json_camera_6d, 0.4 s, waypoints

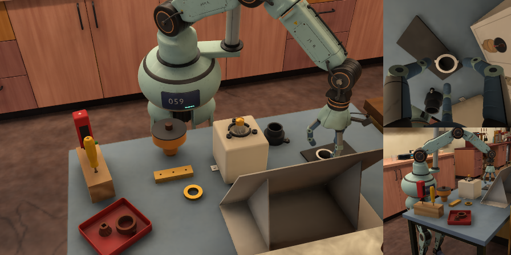R 424 55 1244, 2 79 61, -80 38 -47, 70, tips 0 -43 147, 37 21 146, -37 21 146. Base. Camera 886, -3 -79 -61
{"arm": {"position": [0.424, 0.055, 1.244], "rotation": [0.601, 0.476, -0.642, -0.799, 0.382, -0.465], "gripper": 0.070, "thumb": [0.000, -0.043, 0.147], "index": [0.037, 0.021, 0.146], "middle": [-0.037, 0.021, 0.146]}, "base": [0.000, 0.000, 0.000]}

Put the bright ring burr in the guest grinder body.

{"arm": {"position": [0.425, 0.083, 1.269], "rotation": [0.576, 0.486, -0.657, -0.817, 0.367, -0.444], "gripper": 0.070, "thumb": [0.000, -0.043, 0.147], "index": [0.037, 0.021, 0.146], "middle": [-0.037, 0.022, 0.146]}, "base": [0.000, 0.000, 0.000]}
